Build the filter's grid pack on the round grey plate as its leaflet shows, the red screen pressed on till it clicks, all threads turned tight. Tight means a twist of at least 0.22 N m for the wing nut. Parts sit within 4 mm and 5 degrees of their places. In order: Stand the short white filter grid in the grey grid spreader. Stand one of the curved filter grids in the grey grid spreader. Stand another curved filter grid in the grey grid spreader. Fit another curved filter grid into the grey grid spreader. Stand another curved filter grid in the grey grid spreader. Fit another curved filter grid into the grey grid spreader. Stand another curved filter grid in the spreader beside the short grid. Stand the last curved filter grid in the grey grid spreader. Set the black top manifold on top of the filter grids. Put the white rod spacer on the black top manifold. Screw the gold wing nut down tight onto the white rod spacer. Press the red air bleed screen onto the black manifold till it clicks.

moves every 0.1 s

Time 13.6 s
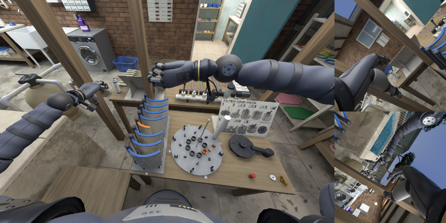C549 R490554344438520576423505436034t515522624i524571625m506571625r490541566l479539560e612540295 L406606373493587550469545417096t515512623i521394624m504394625r487393622l472396602e369584256 E503549

R497503501
R500501500499501501500
hold
hold
R497502501494503504500
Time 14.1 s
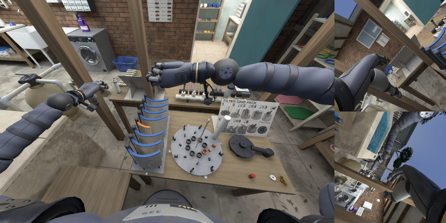C549 R490555344439521577421499438034t515522624i524571625m506571625r490541566l479539560e611540295 L406606373493587550469545417096t515512623i521394624m504394625r487393622l472396602e369584256 E503549

R494505503488506509500
R492506504486507511500 L500500500
R493507505486507510500
R493507505486508510500
R494507505486508510500
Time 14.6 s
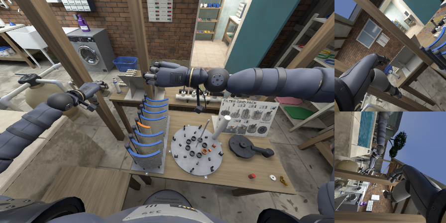C549 R486559347445530578417470452034t515522624i524571625m506571625r490541566l479539560e608537297 L406606373493587550469545417096t515512623i521394624m504394625r487393622l472396602e369584256 E503549

R493508504486508510500
R493509505486509510500
R493509505486509510500
R494510506486509510500
R494511506486509510500
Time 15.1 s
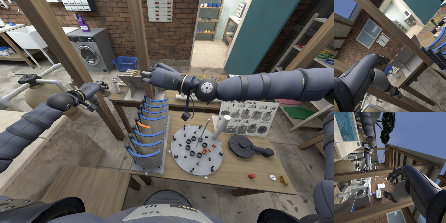C549 R483564349450541576419445477034t515522624i524571625m506571625r490541566l479539560e602537302 L406606373493587550469545417096t515512623i521394624m504394625r487393622l472396602e369584256 E503549

R494511506486509509500
R494511505486509509500
R494511505486510509500
R494512505487510509500
R494513506487510509500e485510509
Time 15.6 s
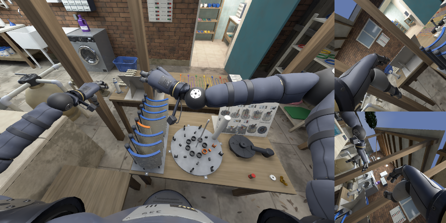C549 R480571352455553572429430507034t515522624i524571625m506571625r490541566l479539560e596542306 L406606373493587550469545417096t515512623i521394624m504394625r487393622l472396602e369584256 E503549

R494514506486510509500e484508509
R494515506486511508500e484509509
R494515505487511508500e486512508
R494516504487511508500
R494517505487511507500
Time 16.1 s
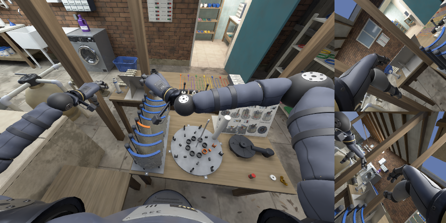C549 R476579355460564566445426539034t515522624i524571625m506571625r490541566l479539560e588547311 L406606373493587550469545417096t515512623i521394624m504394625r487393622l472396602e369584256 E503549

R494516505487511507500
R494518504486512507500
R493518503486512507500e482513506
R493519502487512506500e480511506
R493520502487512506500
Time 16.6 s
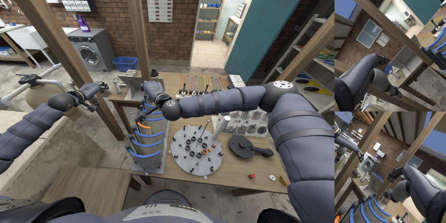C549 R473590357464575556466434566034t515522624i524571625m506571625r490541566l479539560e579556314 L406607373493587550469545417096t515512623i521394624m504394625r487393622l472396602e369584256 E503549

R494522501487513505500
R494519502487513505500
R493522500487512505500e478513503
R493522499487513505500e479513502
R493522498486513504500
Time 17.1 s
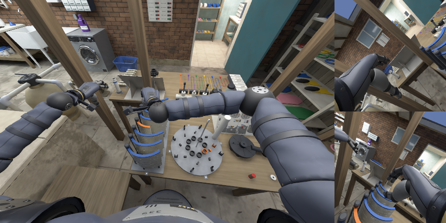C549 R470601357469584544490451586034t515522624i524571625m506571625r490541566l479539560e568563316 L406605373493587550469545417096t515512623i521394624m504394625r487393622l472396602e369584256 E503549

R493523498486513503500
R493524497487513503500
R492523496487513503500
R492523495486513502500e476512498
R492523494486514501500
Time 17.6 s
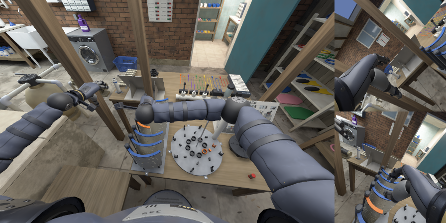C549 R466615354473592528515475596034t515522624i524571625m506571625r490541566l479539560e556572315 L406606373493587550469545417096t515512623i521394624m504394625r487393622l472396602e369584256 E503549

R492524493487514501500
R491526492487513501500
R492532493487512501500
R494538495489510500500e481517491
R497537497494506500500e488515492
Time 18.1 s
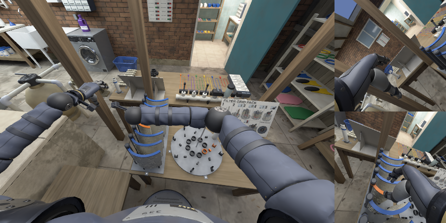C549 R462631350476596512537498593034t515522624i524571625m506571625r490541566l479539560e544581311 L406606373493587550469545417096t515512623i521394624m504394625r487393622l472396602e369584256 E503549

R499529499498502500500e494512494
R500517499
hold
R501500500
hold
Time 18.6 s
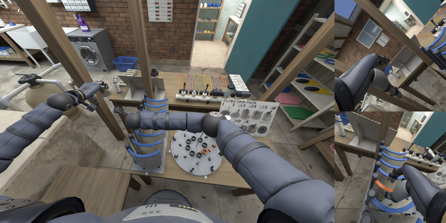C549 R461639350476597510539500592034t515522624i524571625m506571625r490541566l479539560e542585309 L406606373493587550469545417096t515512623i521394624m504394625r487393622l472396602e369584256 E503549

hold
hold
R500512499t500506500i500495500m500495500e500511495
R501523498500501501500e499521490
R501524498i500495500m500495500e499519490
